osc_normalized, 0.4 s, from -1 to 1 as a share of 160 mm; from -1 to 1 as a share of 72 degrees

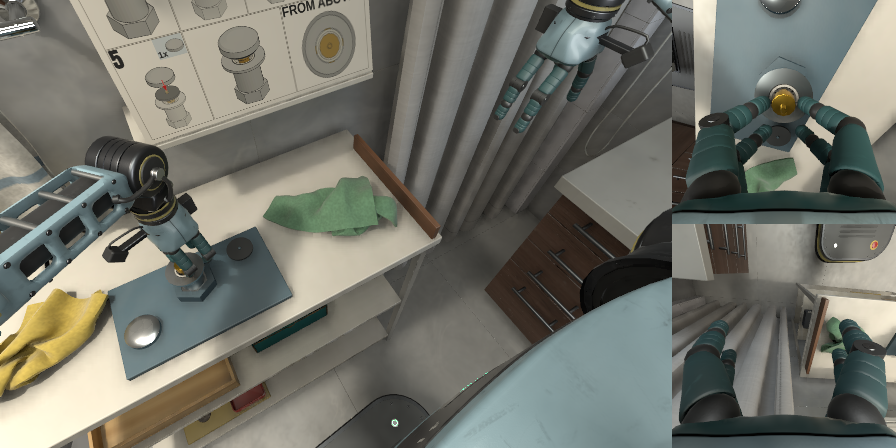R 348 -451 286, 0 0 -100, 0 100 0, 112, tips 19 -66 131, 19 66 131, -19 66 131, -19 -66 131. L 539 112 93, 0 0 -100, 97 26 0, 27, tips 18 22 131, 19 -22 131, -19 -22 131, -19 21 131. Base. Camera 144 81 630, 47 -33 -82, -58 -82 0

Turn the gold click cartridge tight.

[0.000, 0.000, 0.000, 0.000, 0.000, 0.000, -1.00, 0.000, 0.000, 0.000, 0.000, 0.000, 0.000, 0.000, 0.000, 0.000, 0.000, 0.000, 0.000, 0.062, 0.075, 0.003, -0.005, -0.004, 0.692, 0.51, 0.000, 0.000, 0.000, 0.000, 0.000, 0.000, 0.000, 0.000, 0.000, 0.000, 0.000, 0.000, 0.000, 0.000, 0.000]
